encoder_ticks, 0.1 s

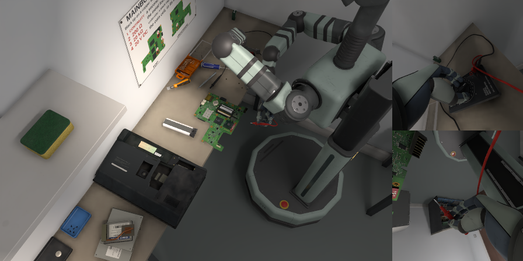R joints 74 1 87 110 41 -16 117, 169 214 823, -32 94 -12, -67 -31 -68, 5, tips 12 29 104, 20 46 105, 5 47 105, -8 35 47. L joints 117 13 45 103 17 4 -53, 500 -16 790, 0 -1 -100, -61 79 -1, 25, tips 12 -20 105, 20 -59 105, 5 -57 105, -8 -34 55. Torso joints 612. Base. Camera -184 821 1971, 38 -30 -87, -67 -74 -4
2893,2064,3040,3298,2519,1861,3379,5,12,29,104,20,46,105,5,47,105,-8,35,47,3380,2200,2558,3214,2242,2092,1448,25,12,-20,105,20,-59,105,5,-57,105,-8,-34,55,612,0,0,2048

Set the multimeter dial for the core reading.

2893,2065,3040,3298,2519,1861,3379,0,14,40,101,19,42,104,5,41,102,-8,36,47,3376,2198,2557,3211,2243,2088,1448,18,12,-26,105,20,-54,105,5,-54,106,-8,-34,56,611,0,0,2048
